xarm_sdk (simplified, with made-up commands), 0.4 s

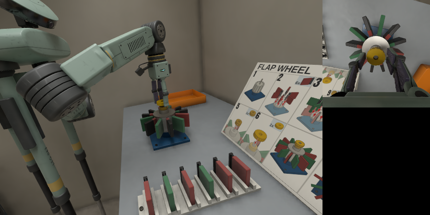R 572 -112 170, 0 0 -100, -19 98 0, 56. Base. Camera 464 -685 349, 16 93 -34, 97 -22 -14
arm.set_servo_cartesian([571.8, -111.7, 170.0, 180.0, 0.1, -168.8])
arm.set_gripper_position(393)
base.move(0.0, 0.0, 0.0)

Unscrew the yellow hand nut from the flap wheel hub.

arm.set_servo_cartesian([571.5, -112.4, 170.6, 180.1, 0.1, -212.9])
base.move(0.0, -0.1, 0.0)
